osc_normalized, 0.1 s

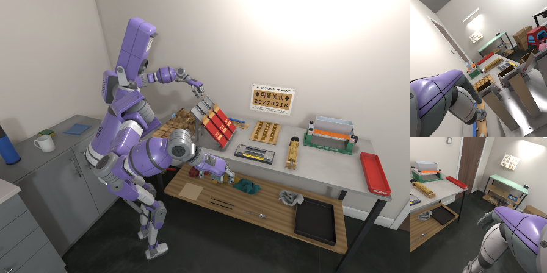R 175 -617 321, 18 19 -97, 76 -65 1, 88, tips 15 -5 124, 24 98 126, 6 98 125, -10 40 66. L 597 221 258, 17 -24 -96, -55 78 -29, 5, tips 15 -32 124, 15 -61 126, 7 -43 74, -10 -40 66. Base. Camera -164 -1110 881, 44 72 -54, 85 -52 -1

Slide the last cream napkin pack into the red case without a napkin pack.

[0.000, 0.000, 0.000, 0.000, 0.000, 0.000, -0.83, 0.000, 0.000, 0.000, 0.000, 0.000, 0.000, 0.000, 0.000, 0.000, 0.000, 0.000, 0.000, -0.024, 0.034, -0.157, 0.107, 0.088, 0.003, 0.89, 0.000, 0.000, 0.000, 0.000, 0.000, 0.000, 0.000, 0.000, 0.000, 0.000, 0.000, 0.000, 0.000, 0.000, 0.000]
